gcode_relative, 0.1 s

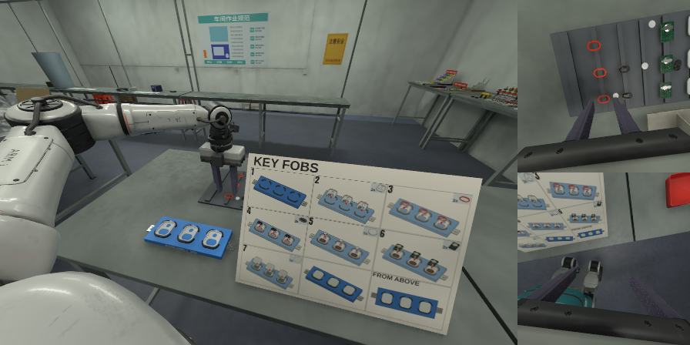R 300 -200 1072, 0 0 -100, 0 -100 0, 128. L 481 386 871, 0 0 -100, 32 -95 0, 44. Base. Camera 145 47 1263, 70 44 -57, 53 -85 0

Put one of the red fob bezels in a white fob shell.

T2 G91 G1 X0.7 Y0.2 Z-2.2
